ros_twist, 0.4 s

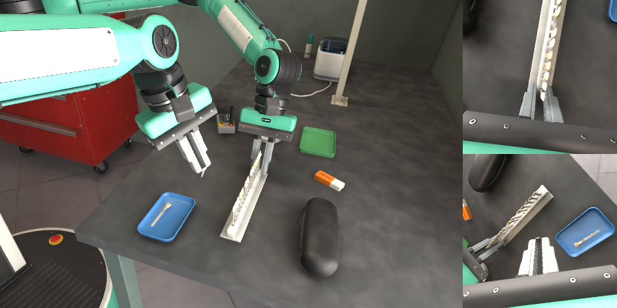R 579 185 113, 28 19 -94, -37 -88 -29, 8. L 629 339 22, 6 -34 -94, -98 -19 0, 12. Camera 827 -174 438, -38 72 -58, 87 49 4

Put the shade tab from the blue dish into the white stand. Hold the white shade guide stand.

right_twist: {linear: {x: 0.033, y: 0.040, z: 0.008}, angular: {x: -0.33, y: -0.47, z: 0.41}}
right_gripper: {position: 0.008}
left_twist: {linear: {x: 0.000, y: 0.000, z: 0.000}, angular: {x: 0.00, y: 0.00, z: 0.00}}
left_gripper: {position: 0.000}
